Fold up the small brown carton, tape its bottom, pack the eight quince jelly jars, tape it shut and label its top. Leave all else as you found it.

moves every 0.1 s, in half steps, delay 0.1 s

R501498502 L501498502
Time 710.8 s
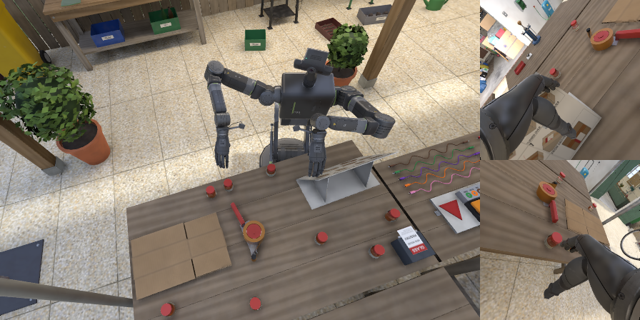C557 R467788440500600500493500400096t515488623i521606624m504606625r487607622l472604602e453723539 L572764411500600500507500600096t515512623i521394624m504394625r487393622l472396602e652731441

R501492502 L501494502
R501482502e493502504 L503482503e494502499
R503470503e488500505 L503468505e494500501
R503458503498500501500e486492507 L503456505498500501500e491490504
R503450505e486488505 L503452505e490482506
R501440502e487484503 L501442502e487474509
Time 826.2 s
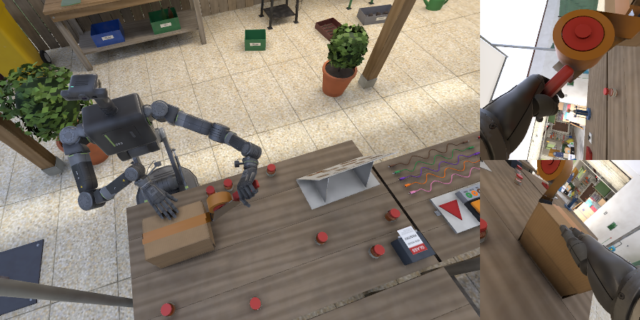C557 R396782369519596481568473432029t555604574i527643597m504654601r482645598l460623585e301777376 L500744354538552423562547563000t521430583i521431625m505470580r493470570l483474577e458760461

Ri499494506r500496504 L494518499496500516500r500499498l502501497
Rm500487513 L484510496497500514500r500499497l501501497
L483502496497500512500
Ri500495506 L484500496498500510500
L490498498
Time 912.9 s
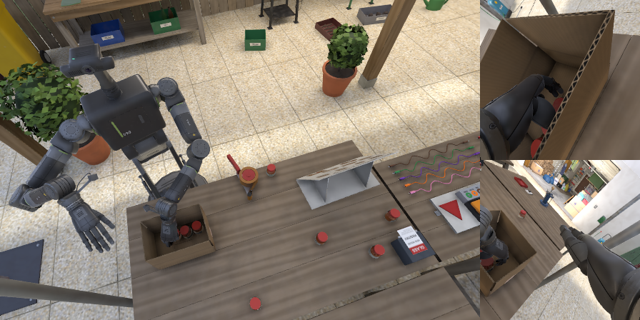C557 R359729323516597482563476426030t555604574i527645596m505653602r483641602l460624585e268727357 L401802340506597524522476595055t515489624i524418625m506418625r490459565l478461559e437744423

L501472504
L501444502
L502410500
Rr500503496 L502388500
L504372501e519440482
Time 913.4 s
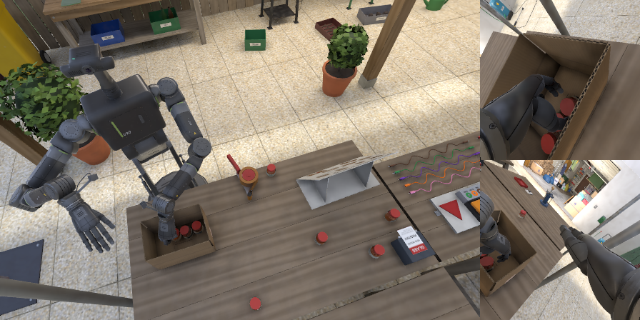C557 R359729323516597482563476426030t555604574i527645596m505653602r483642601l460624585e268727357 L401787340506597524522476595057t515489624i524418625m506418625r490459566l479461559e440738421

L506366499e515434479
L509362498e512428478
L516366502
L539386518500496500500
L567414539500490500500
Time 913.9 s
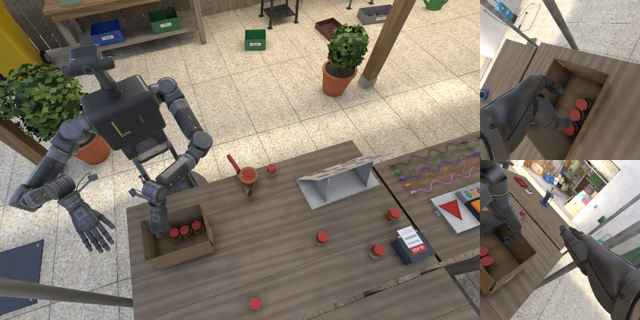C557 R359729323516597482563476426030t555604574i527645596m505653602r483642601l460624585e268727357 L405755340506597523521476595057t515489624i524417625m506418625r490459566l479461559e445723418

L591460564500486500500
L605498577500484500500
L608526582502484500500
L608530582502484500500e574526592
L606532581502484500500e567522597
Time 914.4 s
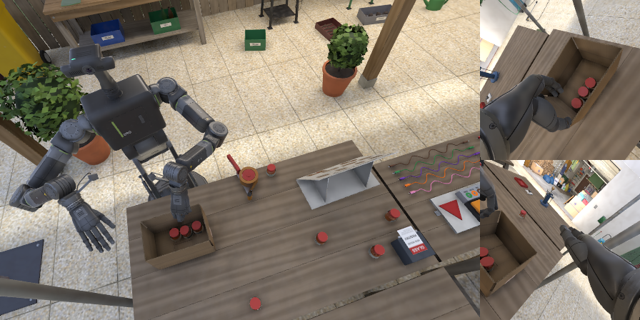C557 R360729323516597482563476426030t555604574i527645596m505653602r483642601l460624585e268727357 L430754357502597524508476597057t515489624i524417625m506418625r490459566l479461559e464726436

L604530581500484500500e560518599
L604532581500484500500e551516601
L605532583500484500500
L607530584502484500500
L606530581502484500500
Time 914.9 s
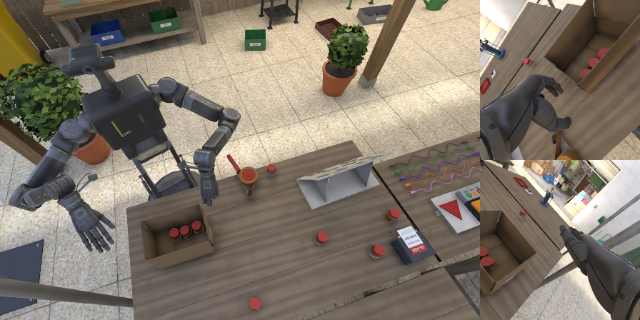C557 R359729323516597482563476426030t555604574i527645596m505653602r483642601l460624585e268727358 L455762377499597524495476597057t515489624i524417625m506418625r490459566l479461559e476730461

L608530582500482500500
L606530581500482500500
L604530581500484500500
L604532581500484500500
L604530579500484500500
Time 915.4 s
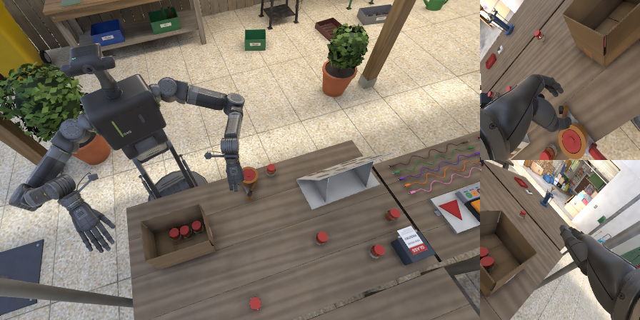C557 R360729323516597482563476426030t555604574i527645596m505653602r483642601l460624585e268727358 L482770397495597523481476595057t515489624i524417625m506418625r490459566l479461559e480729486

L604530579500484500500
L604530581500484498500e500476566
L602530581500484498500
L604530581500484500500
L602528579500484500500
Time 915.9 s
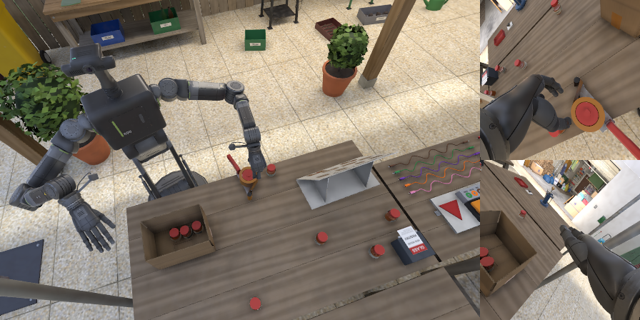C557 R360729323516597482563476426030t555604574i527645596m505653602r483642601l460624585e268727357 L508778416492597523468476592057t515489624i524417625m506418625r490459566l479461559e480725501

L593526572500484500500
L578522560500488498500
L558516547500490498500
L541512533500494498500
L520504517
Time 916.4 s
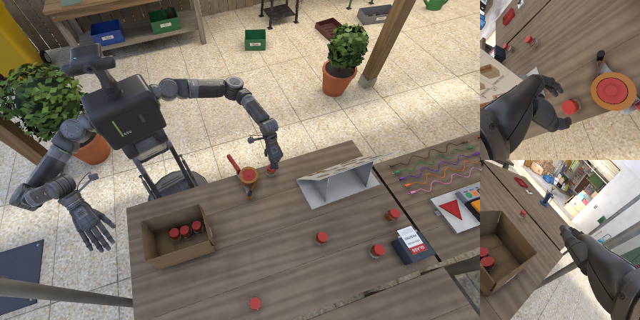C557 R360729323516597482563476426030t555604574i527645596m505653602r483642601l460624585e268727357 L526783430490597522459476588057t515489624i524417625m506418625r490459566l479461559e479724506

hold
hold
hold
L498498500
L498500500t500502500i500497500m500497500
L500514500t500504500i500495500m500495500
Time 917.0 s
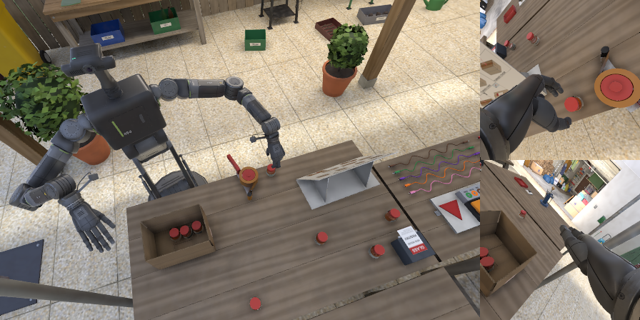C557 R360729323516597482563476426030t555604574i527645596m505653602r483642601l460624585e268727357 L527784431490597522459476588057t515489624i524417625m506418625r490459566l479461559e479724506

L502530500i500496500
L504550501
L506562501
L502566500
L500558500
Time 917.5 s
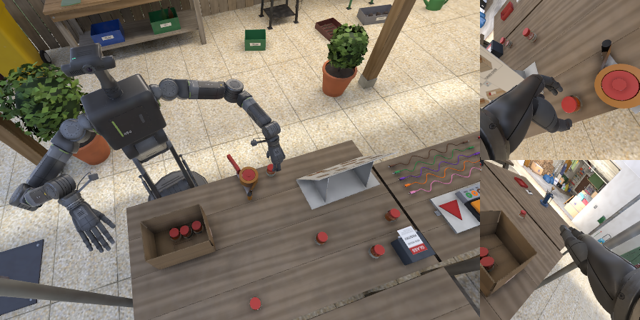C557 R360729323516597482563476426030t555604574i527645596m505653602r483642601l460624585e268727357 L528794431490597522459476588065t515493624i524413625m506413625r490459566l479461559e479729503

L498546500
L500532500
L498516501
hold
hold
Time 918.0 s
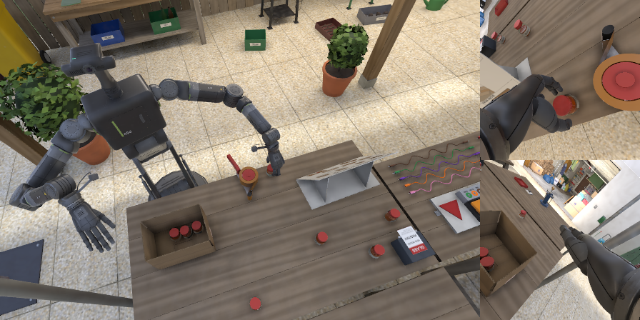C557 R360729323516597482563476426030t555604574i527645596m505653602r483642601l460624585e268727357 L528804431490597522459476588065t515493624i524413625m506413625r490459566l479461559e478732501

hold
Rr500499500
Rr500503496
hold
L498496500
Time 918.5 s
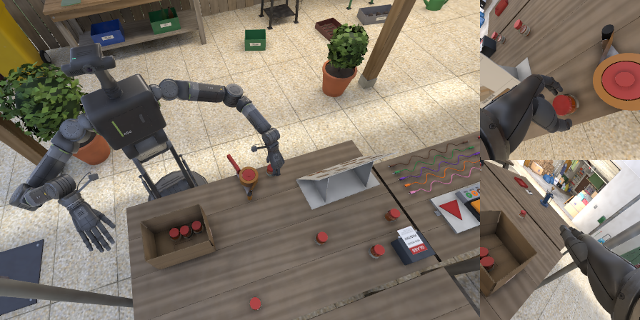C557 R360729323516597482563476426030t555604574i527645596m505653602r483641602l460624585e268727357 L528804431490597522459476588065t515493624i524413625m506413625r490459566l479461559e478732501

hold
hold
L498498500
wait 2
Lt500493500i500506500m500506500
Lt500487500i500512500m500511500
Lt500487500i500513500m500512500
Lt500489500i500512500m500512500
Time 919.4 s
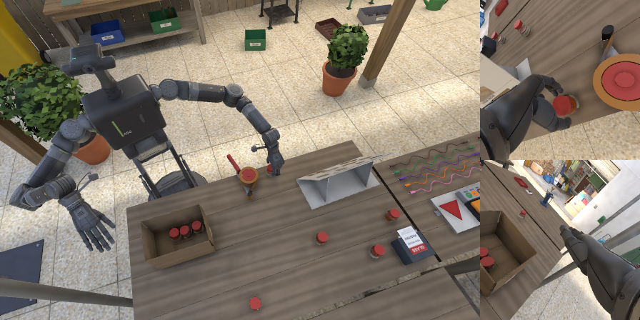C557 R360729323516597482563476426030t555604574i527645596m505653602r483642601l460624585e268727357 L528803431490597522459476588048t515484624i524422625m506421625r490459566l479461559e478732501

Lt501500500i500499500m500499500
Lt501493499i499500500m500500499r500500498l500500499
Lt502485497i499504499m500504498r500500497l500500497
Lt501483497i499507499m500507498
Lt501482496i499511498m500511498r500500497l501499497
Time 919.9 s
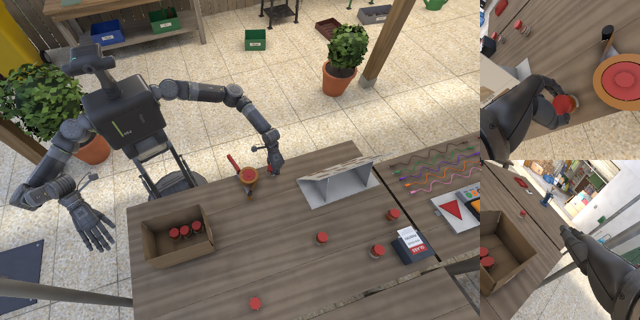C557 R360729323516597482563476426030t555604574i527645596m505653602r483642601l460624585e268727357 L528804431490597522459476588040t515479624i524425625m506423625r490459564l479461557e478732501

Li499512498m500512498r500500497
Lt501482496l501499498
Li499510498r500500497l500500498
Ll500500498
Rr500499500 L498492500t500485497i499507499m500508498r500499497l500500498
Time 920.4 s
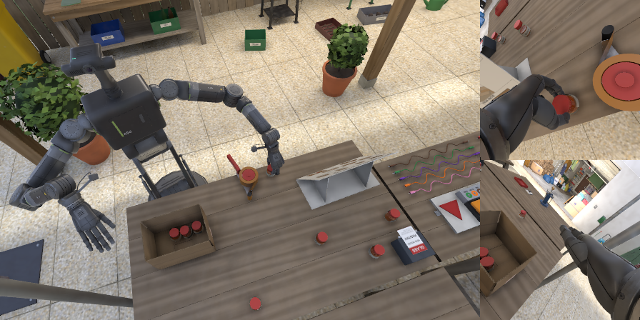C557 R360729323516597482563476426030t555604574i527645596m505653602r483642601l460624585e268727357 L528803431490597522459476588039t515480624i524427625m506425625r490459560l479460554e478732501

Rr499503496 L500472500t500487498i499506499m500507498r500499497l500499498
L498444500
L495412497t501485497i499508499m499509498r500499498l500499499
L483392492t501482496e510454517
Rr500503496 L463384476500504500500t501480496i499509498m500510497r500498499
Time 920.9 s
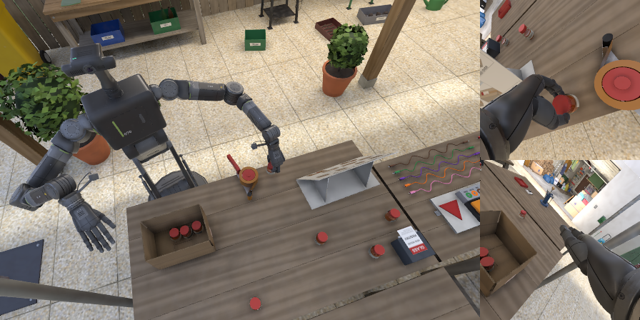C557 R360729323516597482563476426030t555604574i527645596m505653602r482642601l460624585e268727357 L528792430490597522459476588039t515480624i524427625m506425625r490458556l478458551e479726504

L440396460500508502500
L417416443500512502500
L409430434500512500500
L400436430500514500500
L402438431500514500500
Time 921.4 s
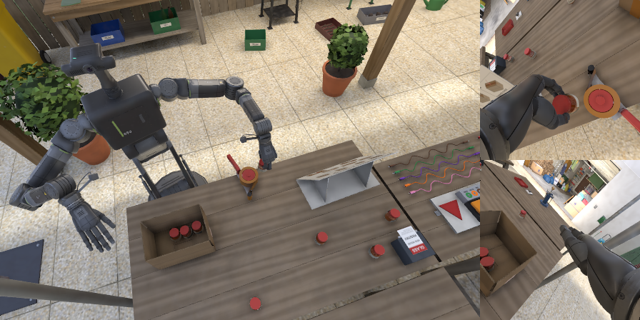C557 R360729323516597482563476426030t555604574i527645596m505653602r483642601l460624585e268727357 L511770418492597522466476591039t515480624i524427625m507425625r490457556l478458551e480722502

L402438431500514500500
L402438431500514500500
L401440433500514502500
L399440432500514502500e504496425
L401438433500514500500
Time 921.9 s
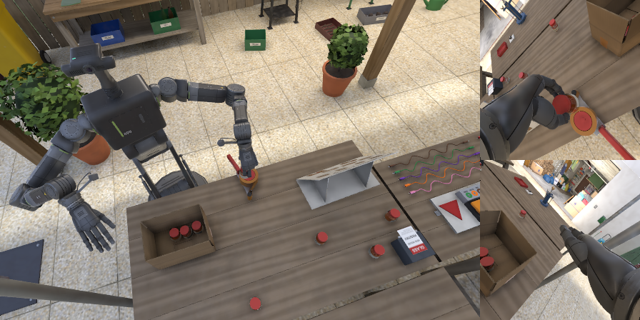C557 R360729323516597482563476426030t555604574i527645596m505653602r483642601l460624585e268727357 L487756401494597523477476594039t515480624i524427625m507425625r490457556l478458551e482723486

L401438433500514500500
L399442432500514500500
L398448430500514502500
L398460430500514500500
L396476427500514500500
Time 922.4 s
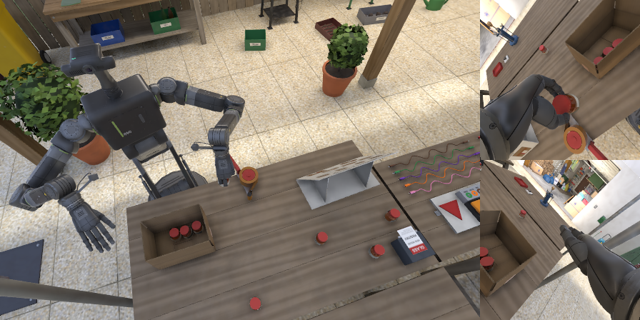C557 R360729323516597482563476426030t555604574i527645596m505653602r483642601l460624585e268727357 L463743384497597524488476596039t515480624i524427625m507425625r490457556l478458551e479721463

L392490426500516500500t503481496m499511497
L391500426500516502500
L392504428500516500500e452494410
L392504426498514500500e445492412
L392504426498514500500e437492412
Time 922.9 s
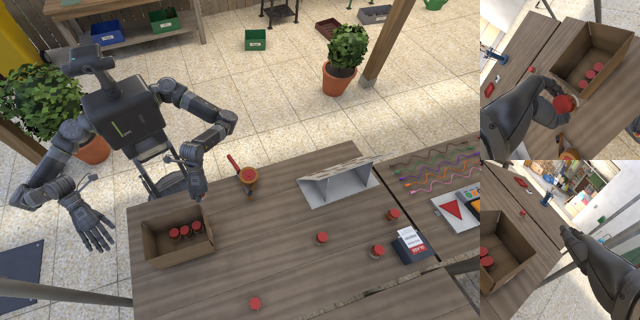C557 R359729323516597482563476426030t555604574i527645596m505653602r483642601l460624585e268727357 L436742365500597525501475597039t516480624i524427625m506425625r490457556l478458551e468720439

L392504426498516501500e430492415
L394506429498516500500t500481495e425490420
L394504427498516500500e418488424
L396508429498514500500e412486429
L395514431498514501500e409484434
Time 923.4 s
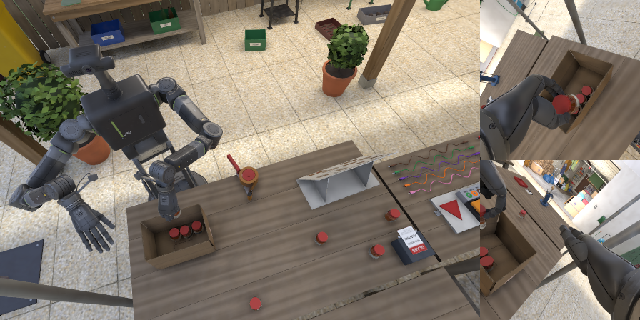C557 R359729323516597482563476426030t555604574i527645596m505653602r483642601l460624585e268727357 L410744346504597524514475596039t515480624i524427625m506425625r490457556l478458551e448717419

L409536445498512501500e426482451
L424562459498510501500e446480466
L449584479e475488486
L468596496e489498493
L483598504e492520498
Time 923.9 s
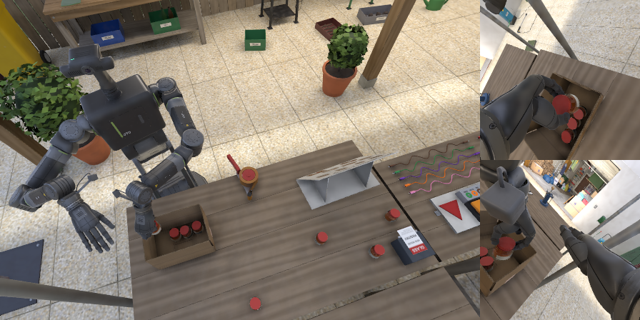C557 R359729323516597482563476426030t555604574i527645596m505653602r483642601l460624585e268727357 L390758335506597524522476595039t515480624i524427625m506425625r490457556l478458551e437714412

L488598507e490538500
L488590505
L491582504500500500500
L495574503
L499568504
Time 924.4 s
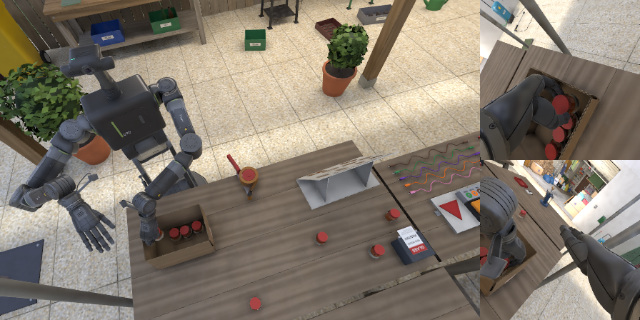C557 R359729323516597482563476426030t555604574i527645596m505653602r483642601l460624585e268727357 L387781335505597524522476595039t515480624i524427625m506425625r490457556l478458551e433724413

L499562504
L499558504
L501554504
L501544502
L501532502
